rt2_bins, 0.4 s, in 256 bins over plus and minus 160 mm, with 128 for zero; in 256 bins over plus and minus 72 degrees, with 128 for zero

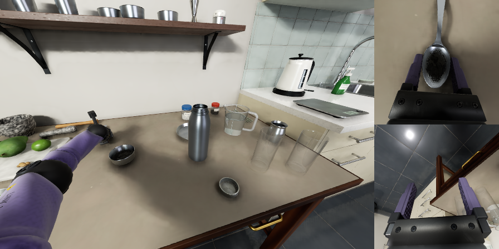R 321 -231 238, 0 0 -100, 0 100 0, 68. L 400 650 14, 40 72 -58, 88 -48 0, 43. Camera 159 47 363, 76 44 -48, 50 -87 0

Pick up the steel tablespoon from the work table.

0 128 128 128 128 128 128 0 122 125 134 128 128 129 124
